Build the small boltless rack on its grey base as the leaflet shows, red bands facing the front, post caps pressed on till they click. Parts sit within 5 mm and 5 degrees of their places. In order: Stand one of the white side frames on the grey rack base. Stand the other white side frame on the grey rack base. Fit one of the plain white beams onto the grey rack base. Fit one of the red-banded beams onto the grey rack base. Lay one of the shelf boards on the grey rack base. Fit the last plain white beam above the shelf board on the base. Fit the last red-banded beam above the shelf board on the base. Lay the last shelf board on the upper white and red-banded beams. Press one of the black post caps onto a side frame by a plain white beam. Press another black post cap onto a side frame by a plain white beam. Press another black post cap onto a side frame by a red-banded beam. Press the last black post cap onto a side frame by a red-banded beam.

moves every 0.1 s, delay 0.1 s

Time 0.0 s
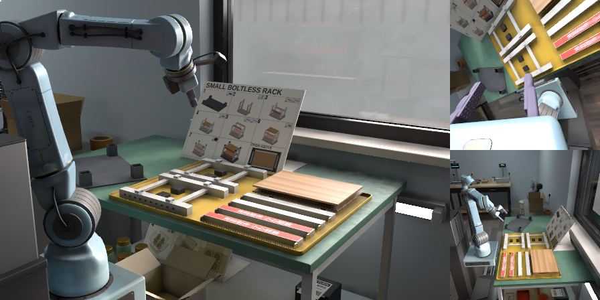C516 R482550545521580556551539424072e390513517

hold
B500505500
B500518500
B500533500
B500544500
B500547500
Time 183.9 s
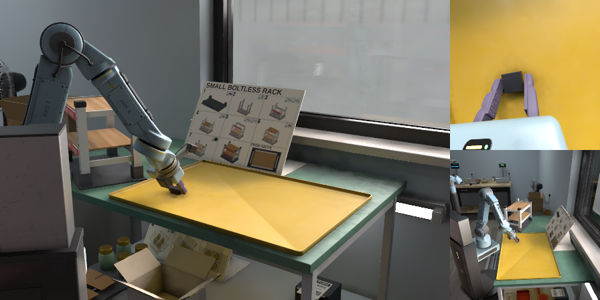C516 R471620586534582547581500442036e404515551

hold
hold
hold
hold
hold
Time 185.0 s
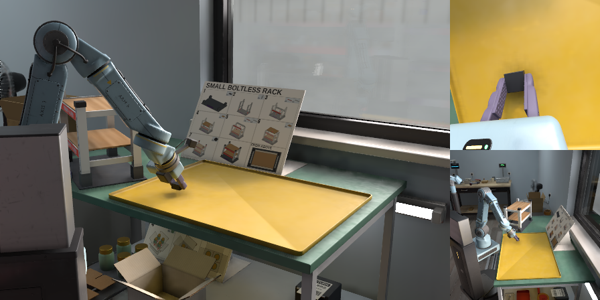C516 R470613586533582547582500443029e398513548

R490460509499493500500
R484457513499489500500
R480454516498486500500
R478453518498485500500
R477453519499485500500
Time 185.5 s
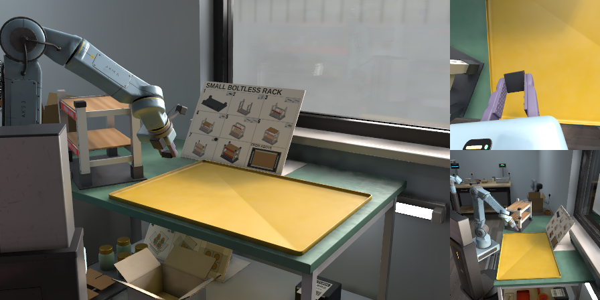C516 R461589593523583551592498461029e383511536

R476452519499484500500
R477454519499485500500
R477454520499486500500
R476454520500486500500
R475458521500485500500
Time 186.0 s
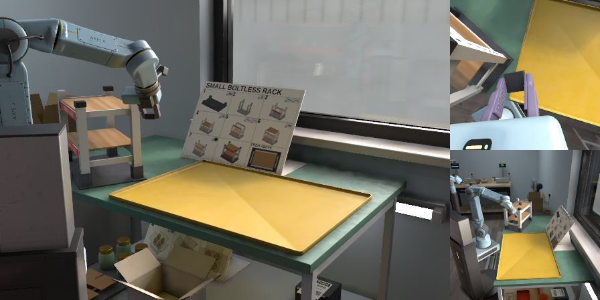C516 R450566602511584553599497485029e377511531

R472462523500484500500
R468473526500483500500
R463481529501482500500
R460490532501482500500
R458495534501483500500
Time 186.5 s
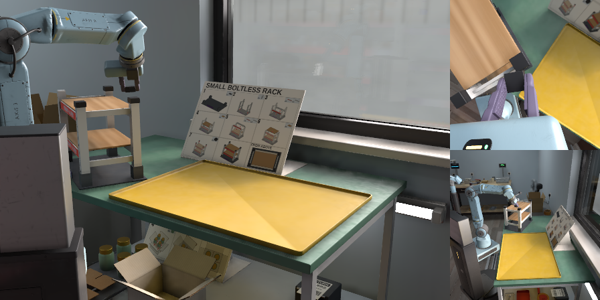C516 R430549617493584554598496520029e377511531

R456497535501484500500
R455497535501485501500
R455498534502487501500
R456499534502489501500
R456497534501491501500
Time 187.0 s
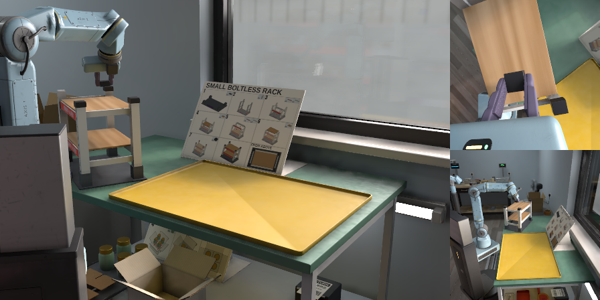C516 R405548636478583552589496545029e380511537

R456498535501493501500
R456498534501495501500
R456497534501497501500
R457498534500499501500
R457499534500501502500
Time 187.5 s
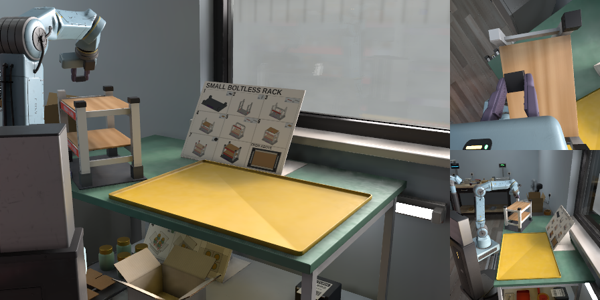C516 R381547655473582550586497552029e382512549

R461501531500502502500
R466504526500503501500
R475510519500503501500
R485514512
R494513505
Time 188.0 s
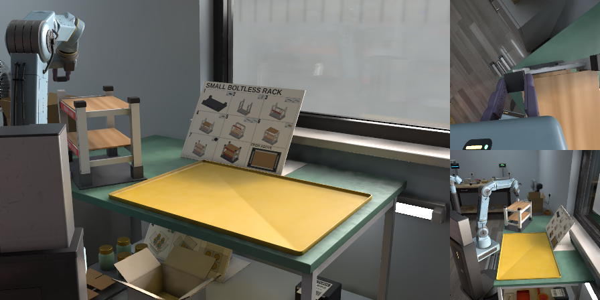C516 R365551667473582551588499548029e382513560

R498510501
R500506500
R501503500
R501501500499500500500
hold
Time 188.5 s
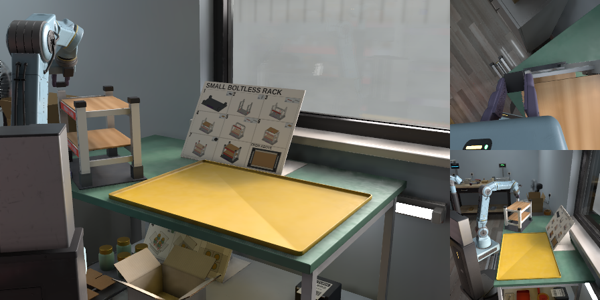C516 R364554668473582551588499548029e382514560

hold
hold
R500502500
R500504499500501500500
R500506499
R500507499
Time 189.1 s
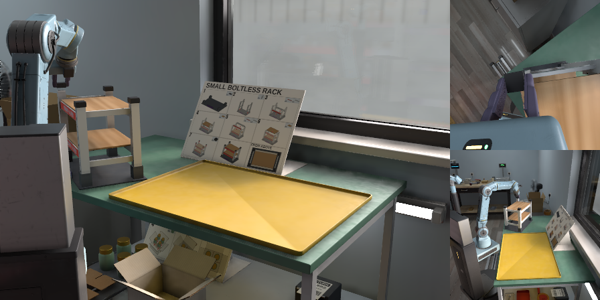C516 R364555667473582551588500547029e382513560

R501507500
R501507500
R500507500
R499507500
R500507501
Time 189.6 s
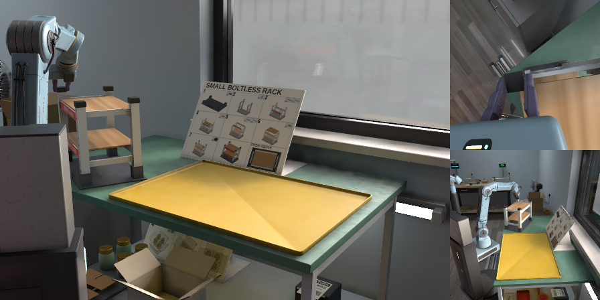C516 R364558667473582551588500547029e382513560

R500506501
R500507502
R499507502
R499507502
hold
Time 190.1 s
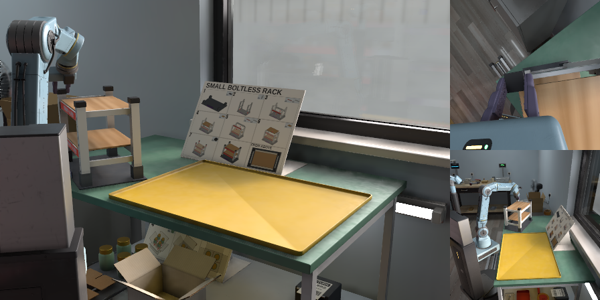C516 R364560667473582551588500547029e382513560

hold
R500503501
R500500500
R500499500500500500500
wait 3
R500499500500500500511
hold
hold
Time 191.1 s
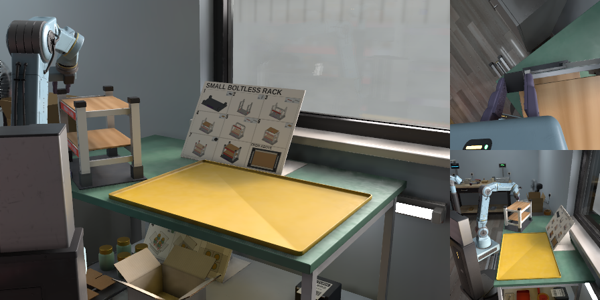C516 R364560667473582551588500547036e382514560

hold
R500499499
R501498500
R502495500
R503488499
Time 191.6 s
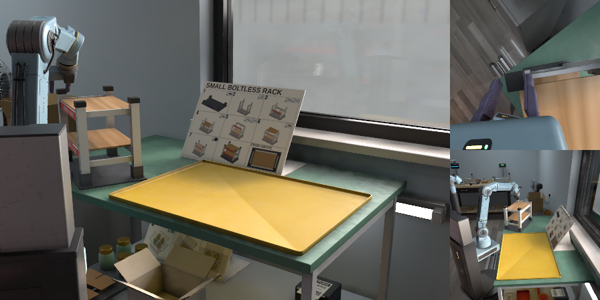C516 R365558667473582551588500547040e382514560

R504479497
R503473491
R502470485
R502468479
R503469476
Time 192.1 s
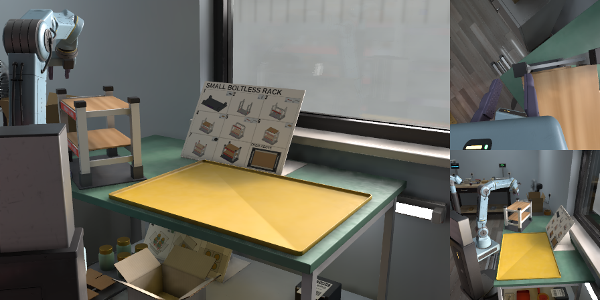C516 R366544661473582551588500547040e381512554

R502469474
R502470474
R502477480
R501486487
R500494495
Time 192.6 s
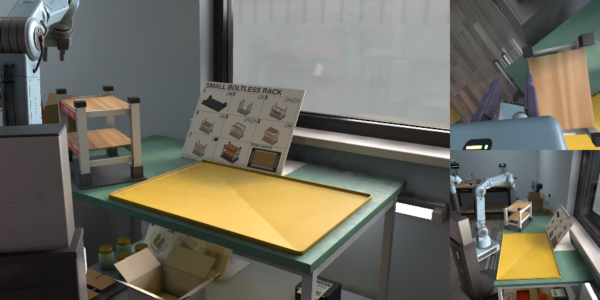C516 R367530649473582551588500547040e380511545

R500498499
hold
hold
hold
hold
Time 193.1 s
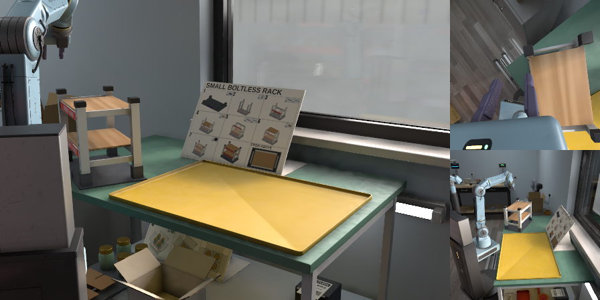C516 R367530649473582551588500547040e380511545

hold
hold
hold
hold
hold
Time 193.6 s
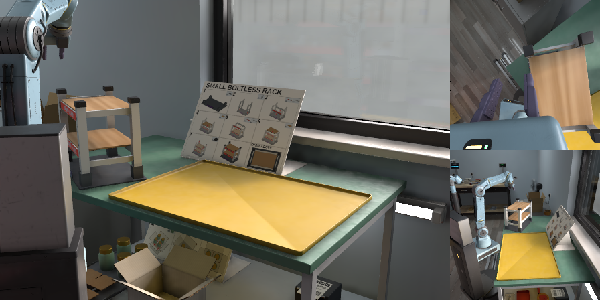C516 R367530649473582551588500547040e380511545

done
